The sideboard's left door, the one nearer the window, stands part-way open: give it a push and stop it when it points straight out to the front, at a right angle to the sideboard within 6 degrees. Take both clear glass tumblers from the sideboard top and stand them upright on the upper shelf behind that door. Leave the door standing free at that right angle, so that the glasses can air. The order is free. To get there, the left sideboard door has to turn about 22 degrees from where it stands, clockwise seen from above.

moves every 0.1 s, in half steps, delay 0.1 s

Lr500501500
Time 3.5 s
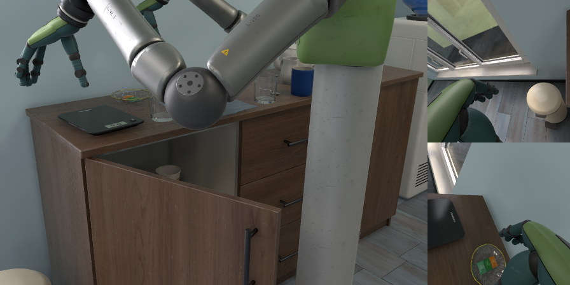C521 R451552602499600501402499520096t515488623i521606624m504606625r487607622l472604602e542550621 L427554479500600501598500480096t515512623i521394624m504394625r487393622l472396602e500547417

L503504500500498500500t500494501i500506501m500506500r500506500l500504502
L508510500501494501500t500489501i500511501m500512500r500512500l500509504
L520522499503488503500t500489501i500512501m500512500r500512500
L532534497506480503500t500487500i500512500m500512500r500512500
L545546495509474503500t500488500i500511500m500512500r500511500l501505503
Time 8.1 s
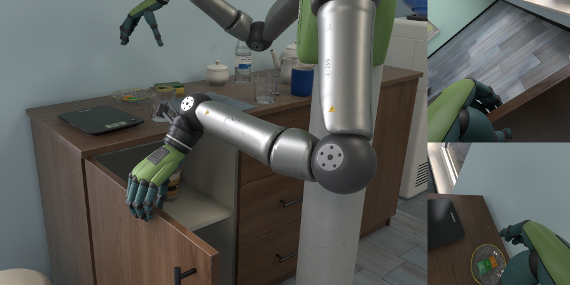C521 R451552602499600501402499520096t515488623i521606624m504606625r487607622l472604602e542550621 L474614455496600505578500563029t515475625i521431626m504431625r488431622l472430610e556568407

L500500500i500501500r500501500
hold
hold
L501492501t500505500i500495500m500495500r500495500l500494500
L501482501t500511500i500489500m500490500r500489500l500489500
L500464500501500501500t500516500i500485500m500484500r500485500l500486500
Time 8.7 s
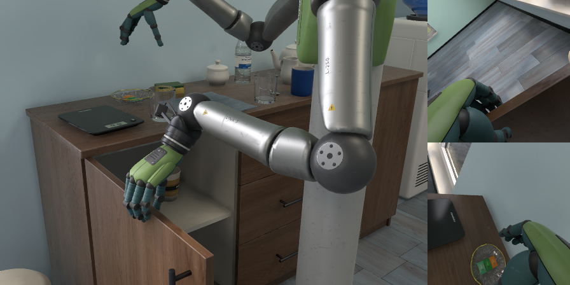C521 R451552602499600501402499520096t515488623i521606624m504606625r487607622l472604602e542550621 L474614455496600505579500562029t515475625i521431626m504431626r488430622l472429610e556567406

L500446500503500503500t500518500i500483500m500482500r500483500l501486499
L499428501504500501500t500519500i500482500m500482500r500482500l501486498e485488486
L496414502504502501500t500519500i500482500m500482500r500482500l500486496e474488487
L490408502506504503500t500517498i500486499m500483499r500483499l500487495e470490491
L489410506506504503500t500511498i500490498l499489495e466492496
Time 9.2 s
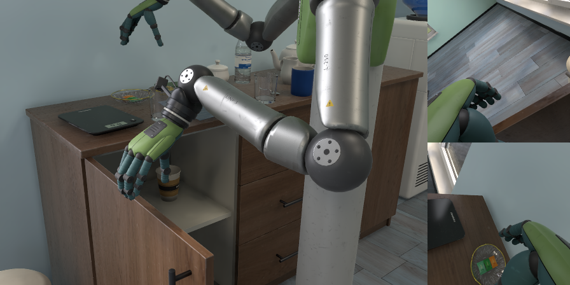C521 R451552602499600501402499520096t515488623i521606624m504606625r487607622l472604602e542550621 L473598455495600508579499561081t515501625i521404626m504405626r487405622l473406607e553565403

L489422506506504503500
L492438503m500498500r500498500
L496456502501502501500
L499474501501502501500
L499488501
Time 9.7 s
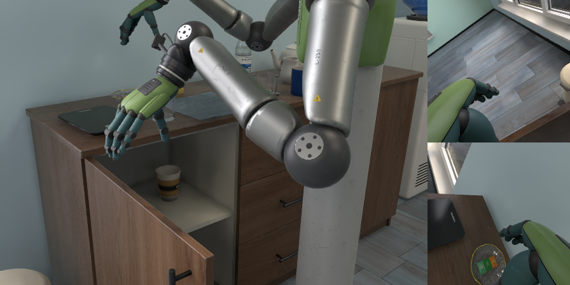C521 R451552602499600501402499520096t515488623i521606624m504606625r487607622l472604602e542550621 L471579456493599512581499558096t515512623i521397625m504393625r487393621l472396602e545564403

hold
hold
hold
R507502504499500501500
R519506509497498503500
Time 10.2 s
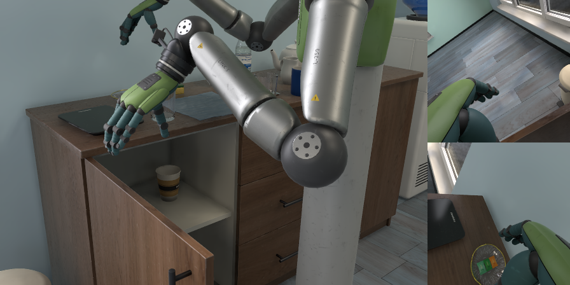C521 R451552602499600501402499520096t515488623i521606624m504606625r487607622l472604602e542550621 L471577456493599512581499558096t515512623i521396625m504393625r487393622l472396602e544564403

R537514516496496504500
R553522519495494506500
R573528527492494509500
R586530531490494510500
R592530531490492510500
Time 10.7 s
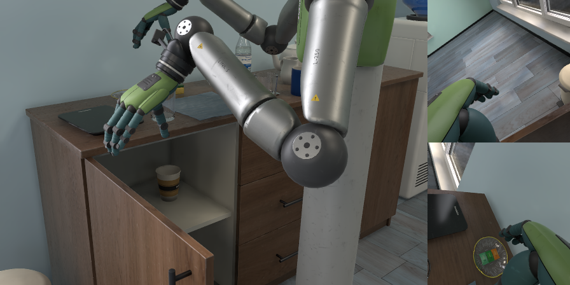C521 R462556606494600496401495516096t515488623i521606624m504606625r487607622l472604602e559554626 L471577456493599513581499558096t515512623i521396625m504393625r487393622l472396602e544564403

R590530529490492507500
R589526528492494506500
R589524525492494506500e621500490
R591522522493494505500e618502476
R596520523493496505500e618502464
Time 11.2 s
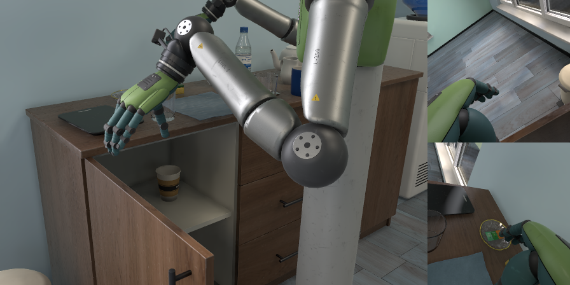C521 R486563613486598488401488510096t515488623i521606624m504606625r487607622l472604602e593555629 L471577456493599513581499558096t515512623i521396625m504393625r487393622l472396602e544564403

R599516526495496506500e613498455
R601514526494496503500e608496445
R601510523496498502500
R600508522496498502500
R601506523494498500500
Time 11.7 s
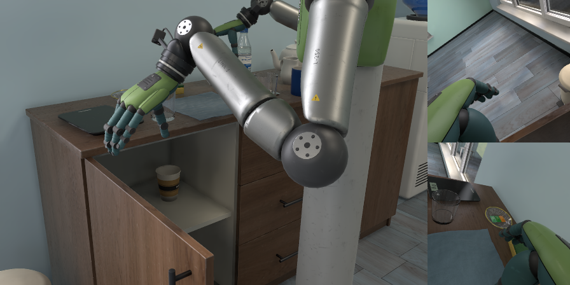C521 R512567620482597482402483507096t515488623i521606624m504606625r487607622l472604602e623555616 L471577457493599513581499558096t515512623i521396625m504393625r487393622l472396602e544564403

R599506523494498500500
R597508522494498500500
R596508520494498500500
R584510518
R567510516497498500500
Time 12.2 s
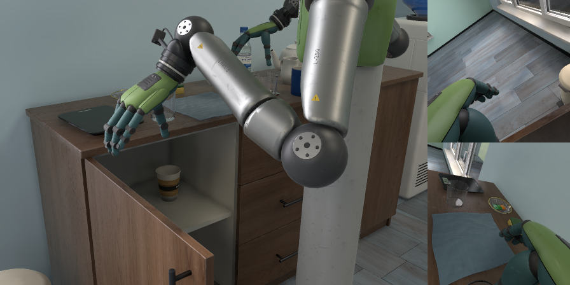C521 R539569625481596477402482506096t515488623i521606624m504606625r487607622l472604602e643550598 L471577456493599512581499558096t515512623i521396625m504393625r487393622l472396602e544564403

R544508508
R527504506499500499500
R513502504
hold
hold
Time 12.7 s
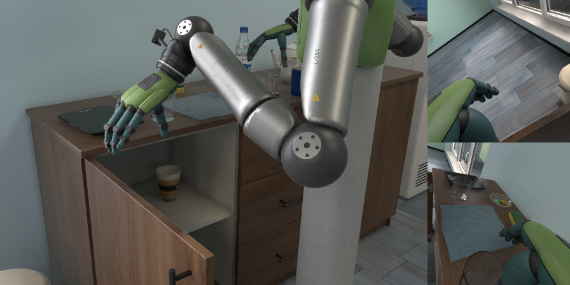C521 R551570628481595476402482506096t515488623i521606624m504606625r487607622l472604602e648548590 L471577456493599512581499558096t515512623i521396625m504393625r487393622l472396602e544564403

R499500499
hold
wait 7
R498510496500496500500
R498522493500492500500
R498538493500490500500
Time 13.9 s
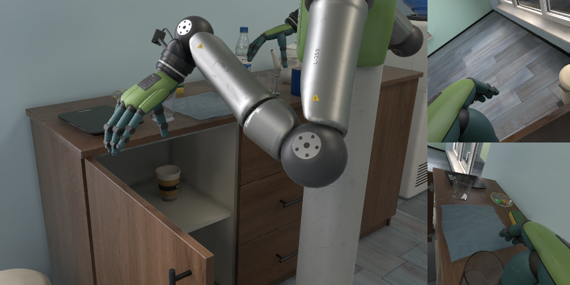C521 R550571627482595475402483505096t515488623i521606624m504606625r487607622l472604602e648548590 L471577456493599512581499558096t515512623i521396625m504393625r487393622l472396602e544564403

R500552492497488500500
R500556492499490501500
R500554492500492500500t500502501i500498501m500497500r500497500l500498501
R500542494501494499500t500505501i500495501m500495500r500495500l500497502
R500528497500494500500t500504501m500495500r500495500
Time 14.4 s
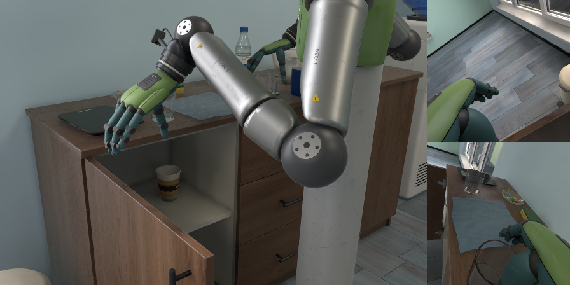C521 R550584625484595473402482496096t515488623i521605624m504606625r487606622l472604602e646551589 L471577456493599512581499558096t515512623i521396625m504393625r487393622l472396602e544564403

R500514497t500504501i500497501m500499500r500496500l500498501
Rt500507502i500497501m500500501r500495500l500496502
Rt500514503i500493502m500498501
Rt500514502i500492502m500497500
Rt500518502i499490502m500495500
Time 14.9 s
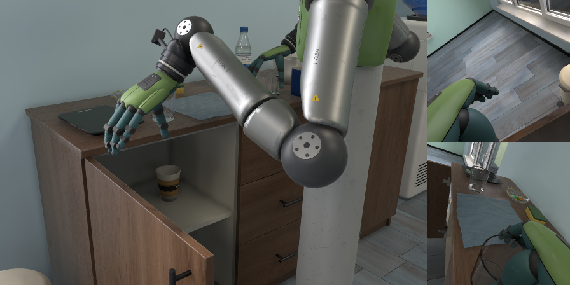C521 R550588625485595473402482493089t515497626i521600626m504602626r488598622l472599605e645552588 L471577456493599512581499558096t515512623i521396625m504393625r487393622l472396602e544564403

R500500500t500518501i499487502m500496500
R500492500501498499500i499485502m500496500r500499500l500499501
R499482501501496499500t501516500m500497500r500498500l500498501
R494464500500494500500
R491454497500492500500
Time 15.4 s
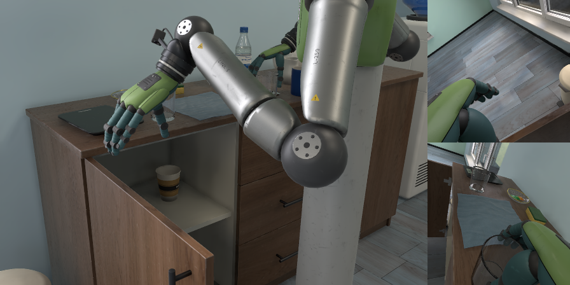C521 R550586625486595473402483492077t514504626i521597626m504596626r488596622l472597606e645551590 L471577457493599512581499558096t515512623i521396625m504393625r487393622l472396602e544564403

R490458496500494500500t502517500i499487501m500498500r500498500
R493472496500496500500l500499500
R497486497
Rt502518499i500488501m500498500r500499500
R500498500
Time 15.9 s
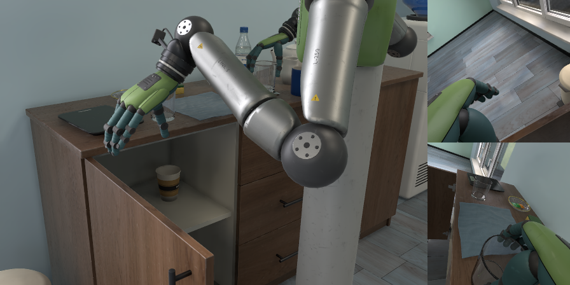C521 R549578624487595472402483487074t515504626i521594626m504593626r488594622l473592608e645549594 L471577457493599512581499558096t515512623i521396625m504393625r487393622l472396602e544564403

Rt501519499i500488501m500498500r500498500l499502499
Rt501520499i499488501m500498500r500497500l499501500
hold
hold
Rt502521498i500488500m500498499
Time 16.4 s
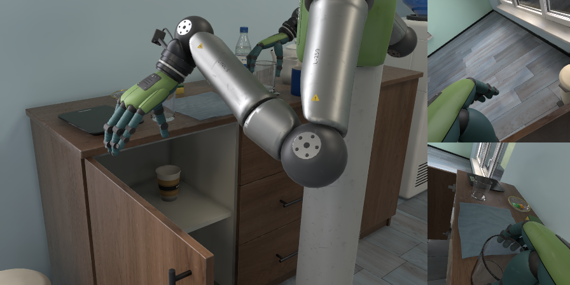C521 R549578624487595472402483487072t514505625i521593626m504592626r488591622l473591609e645549594 L471577457493599512581499558096t515512623i521396625m504393625r487393622l472396602e544564403

hold
hold
hold
hold
hold
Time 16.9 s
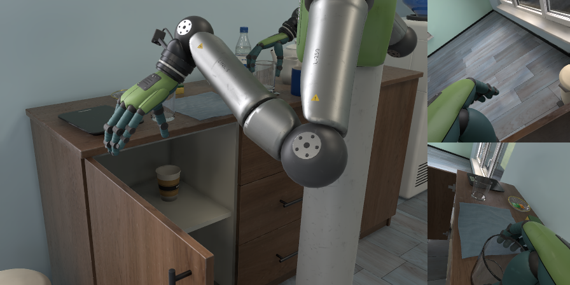C521 R549578624487595472402483487071t515505625i521591625m504591625r488591622l472592608e645549594 L471577457493599512581499558096t515512623i521396625m504393625r487393622l472396602e544564403

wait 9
Rt503520499i499490501
hold
hold
hold
hold
R491498495500498500500
R481496488
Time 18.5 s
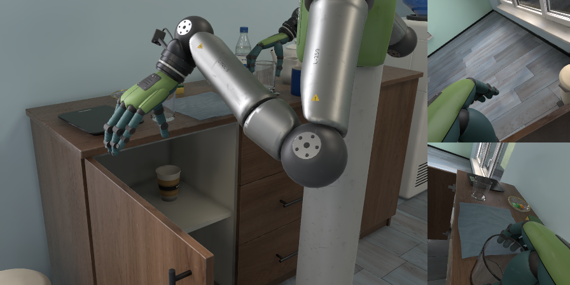C521 R549578624487595472402483487071t516505625i521592625m504591625r488591622l472592608e645549594 L471577457493599512581499558096t515512623i521396625m504393625r487393622l472396602e544564403

R464492474499496499500
R449488461499494499500
R434484447499492499500
R425482436500492497500
R422484431501492499500
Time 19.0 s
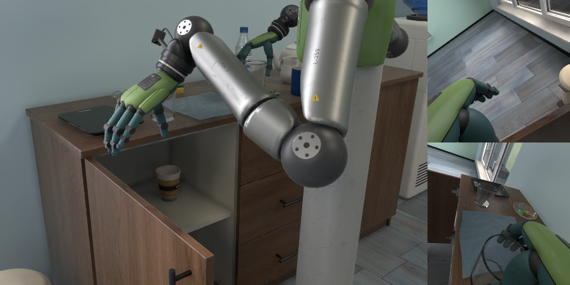C521 R538576615489595471403484483071t516505625i521592625m504591625r488591622l472592608e640551601 L471577457493599512581499558096t515512623i521396625m504393625r487393622l472396602e544564403

R424486426500492500500
R428488422499492501500e435524538
R430490419497492500500e429528532
R436494413499494499500e426530527
R441498410500494500500t501520499e426532516
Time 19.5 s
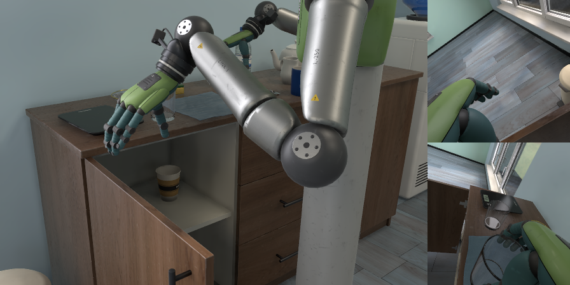C521 R518573595493595470404485475071t516505625i521592625m504591625r488591622l472592608e624556613 L471577457493599512581499558096t515512623i521396625m504393625r487393622l472396602e544564403

R448504406e428538498
R453510404497496500500e430544481
R462518402e438546464
R469524401500500500500e450548448
R482530399500504500500
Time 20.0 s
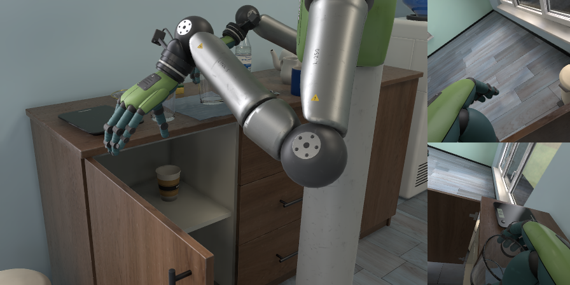C521 R504576569495595469405486472071t515505625i521592625m504591625r488591622l472592608e605567611 L471577457493599512581499558096t515512623i521396625m504393625r487393622l472396602e544564403

R492536400501506501500
R504548408501508501500
R510560416501510501500
R511574429503512500500
R512584440503514500500
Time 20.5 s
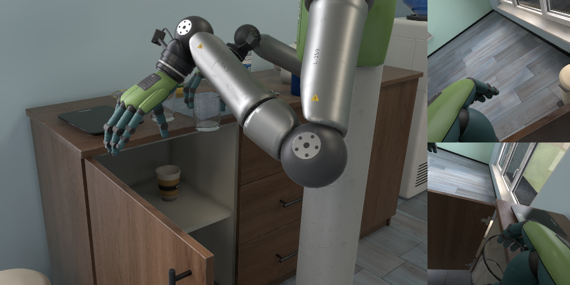C521 R502588544493595470404486477071t515505625i521592625m504591625r488591622l472592608e603576591 L471577457493599512581499558096t515512623i521396625m504393625r487393622l472396602e544564403

R512594454503516503500
R511598467503516503500e548492449
R505602483501518501500e530492473
R499604499500520503500e514496491
R491604516502522504500e501500501
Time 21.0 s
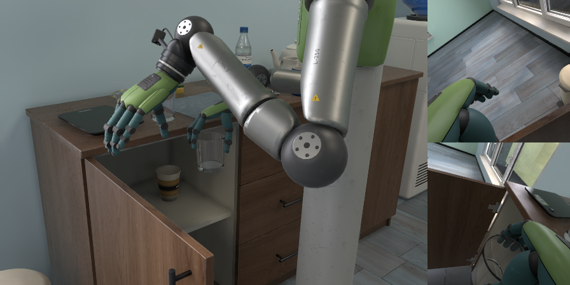C521 R505613533488596473401485491071t515505625i521592625m504591625r488591622l472592608e615576576 L471577456493599512581499558096t515512623i521396625m504393625r487393622l472396602e544564403

R484600532502522504500e489504503
R476592543500522503500e479508505
R471586549500522500500e473510494
R465582555501520501500
R464580559500520503500
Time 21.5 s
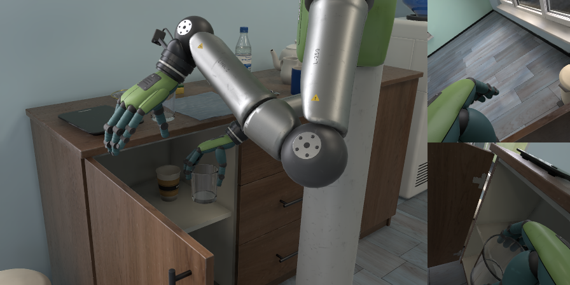C521 R499640541481595477402483511071t515505625i521592625m504591625r488591622l472592608e611577576 L471577457493599512581499558096t515512623i521396625m504393625r487393622l472396602e544564403

R463574564500520503500
R459570568501520501500
R457566570500520500500
R454560570500518500500
R452552570500518500500
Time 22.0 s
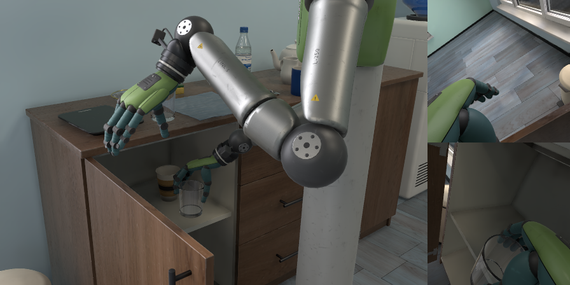C521 R488661559476595480406482529071t515505625i521592625m504591625r488591622l472592608e599581570 L471577456493599512581499558096t515512623i521396625m504393625r487393622l472396602e544564403

R451544564500516500500
R461540554501512499500
R466536542501510499500
R477530528501508499500
R486522515
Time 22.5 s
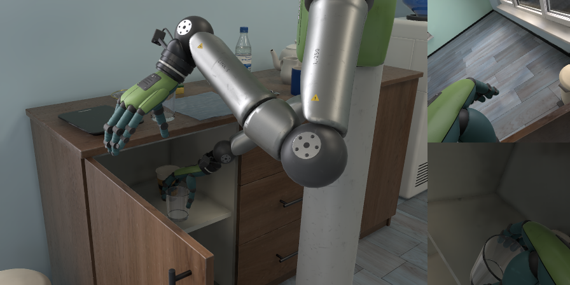C521 R477673575474595483410482541071t515505625i521592625m504591625r488591622l472592608e580583569 L471577457493599512581499558096t515512623i521396625m504393625r487393622l472396602e544564403

R495518506500502500500
R497514503500502500500
R501512501
R501510499
R501508499
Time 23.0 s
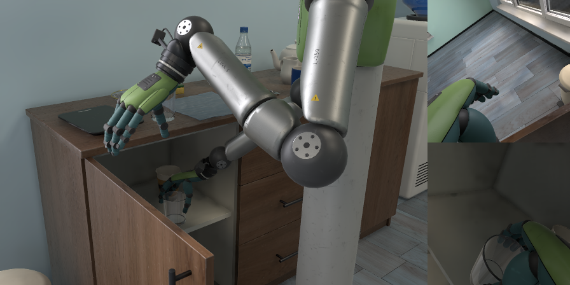C521 R475679577474595484411483543071t515505625i521592625m504591625r488591622l472592608e573582567 L471577457493599512581499558096t515512623i521396625m504393625r487393622l472396602e544564403

hold
R503502500
R501502501
hold
hold
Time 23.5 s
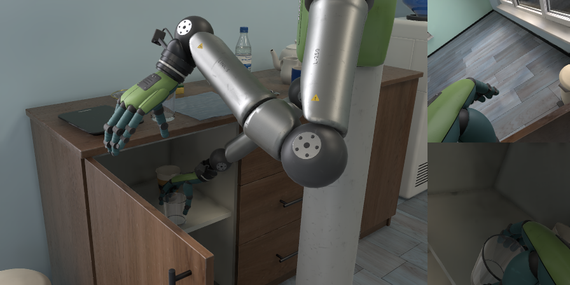C521 R475680577473595484411483543071t515505625i521592625m504591625r488591622l472592608e572582566 L471577456493599512581499558096t515512623i521396625m504393625r487393622l472396602e544564403

Rt501516500i500492501m500499501
R500498500t500506500i500497500m500499500
Rt500499500i500501500m500501500
Rt500499500r500502500l500501499
Rt500499500i500502500m500502500r500503500l500502499
Rt500499500i500502500m500503500r500504500l500503499
Rt500495500i500505500m500506500r500506500l499507497
